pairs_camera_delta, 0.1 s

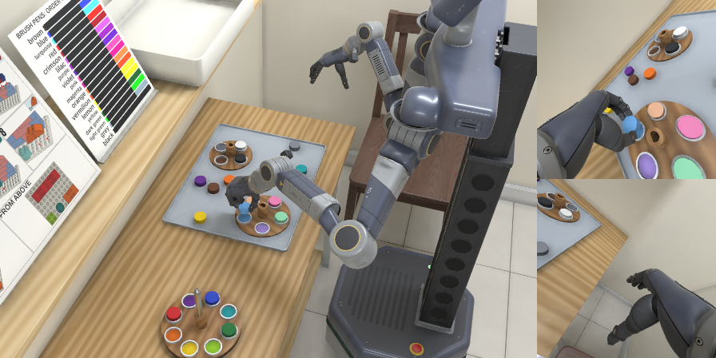R 207 -328 2115, 0 72 70, -95 -22 22, 96, tips 15 -12 123, 21 106 124, 4 106 125, -13 107 122, -28 104 102. L -69 75 1781, 0 72 70, 85 37 -38, 27, tips 15 -26 124, 23 -68 125, 6 -68 125, -10 -42 56, -22 -42 51. Base. Camera 1357, 0 -72 -70

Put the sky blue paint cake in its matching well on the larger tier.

R: position x=+0 y=+0 z=+0 rotation rx=-0.1 ry=+0.0 rz=+0.0 | L: position x=-2 y=+13 z=+3 rotation rx=+0.0 ry=+0.7 rz=+0.6 grip=-15 thumb thumb_x=+1 thumb_y=-12 thumb_z=-3 index index_x=-1 index_y=+6 index_z=-1 middle middle_x=+0 middle_y=+6 middle_z=-2 ring ring_x=+0 ring_y=+0 ring_z=+0 little little_x=+1 little_y=+1 little_z=+1 | base forward=+0 left=+0 turn_left=+0.0
